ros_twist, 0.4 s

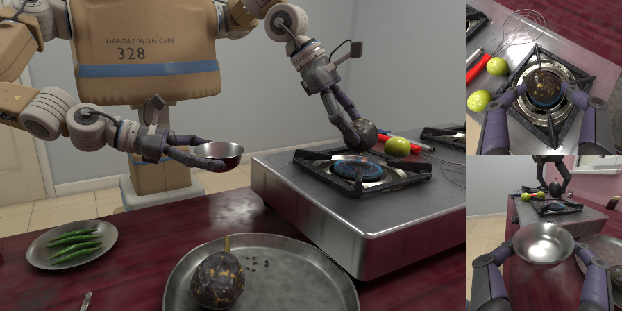R 512 14 133, 33 91 -26, 94 -34 0, 79, tips 0 -50 146, 0 46 147. L 633 243 181, 49 36 -79, 59 -81 0, 51, tips 0 34 146, 0 -34 146. Camera 1053 -197 344, -85 39 -34, 42 91 -1

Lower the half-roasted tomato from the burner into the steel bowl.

right_twist: {linear: {x: 0.000, y: 0.001, z: 0.000}, angular: {x: 0.00, y: 0.00, z: 0.00}}
right_gripper: {position: 0.064}
right_thumb: {thumb_x: 0.000, thumb_y: 0.000, thumb_z: 0.000}
right_index: {index_x: 0.000, index_y: 0.000, index_z: 0.000}
left_twist: {linear: {x: -0.090, y: -0.151, z: 0.051}, angular: {x: -0.01, y: 0.03, z: -0.52}}
left_gripper: {position: 0.036}
left_thumb: {thumb_x: 0.000, thumb_y: 0.000, thumb_z: 0.000}
left_index: {index_x: 0.000, index_y: 0.000, index_z: 0.000}
